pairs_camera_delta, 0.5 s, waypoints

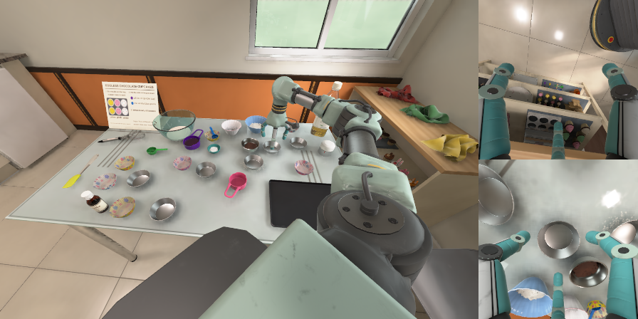R 164 -97 778, 0 71 70, -96 20 -20, 98, tips 0 -58 147, 49 28 147, -49 28 147. L -506 602 -32, 0 71 70, 77 -45 45, 142, tips 0 82 147, 71 -41 147, -71 -41 147. Base. Head -40 45. Camera 546, 0 -71 -70

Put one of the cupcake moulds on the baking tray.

R: position x=-2 y=+31 z=+31 rotation rx=+0.2 ry=-0.1 rz=+0.0 grip=+1 thumb thumb_x=+0 thumb_y=+0 thumb_z=+0 index index_x=+0 index_y=+0 index_z=+0 middle middle_x=+0 middle_y=+0 middle_z=+0 | L: position x=+0 y=+0 z=+0 | head pan=+0.1 tilt=+0.0
